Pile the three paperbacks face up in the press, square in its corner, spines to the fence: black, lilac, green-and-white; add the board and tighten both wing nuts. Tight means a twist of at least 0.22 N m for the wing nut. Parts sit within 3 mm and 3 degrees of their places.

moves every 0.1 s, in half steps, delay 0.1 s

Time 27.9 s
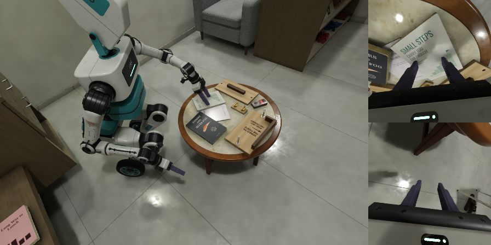C551 R459765368557582497568450446050e347699385 L508733481539591488516506599071e441684550

L455524556512500500500
L458524566
L463522573509500505500
L471514576
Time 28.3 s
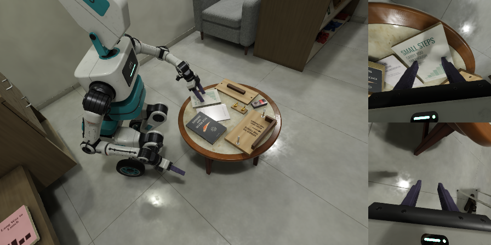C551 R459765369557582497568450446050e347700385 L500735492539592493516501599070e435682559

L477512575
L485512571
L493512555
L494512535
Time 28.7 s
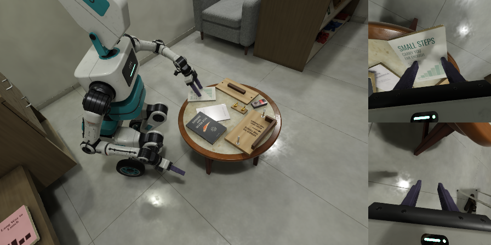C551 R459765368557582497568450446050e347699385 L497735506538592494516500599070e427675570

L496512519501500504500
hold
L497512506
L497510504500498502512
L498492498e501506496
